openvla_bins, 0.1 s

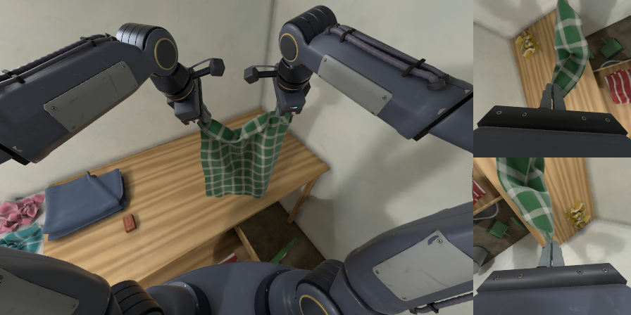R 119 -129 513, 2 30 95, -11 -95 30, 2. L -81 -111 498, 26 26 93, 12 95 -29, 2. Base. Head -6 49. Camera 1595, 0 -65 -76

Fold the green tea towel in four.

123 128 122 129 128 129 3 122 127 122 130 127 130 1 128 128 128 128 128
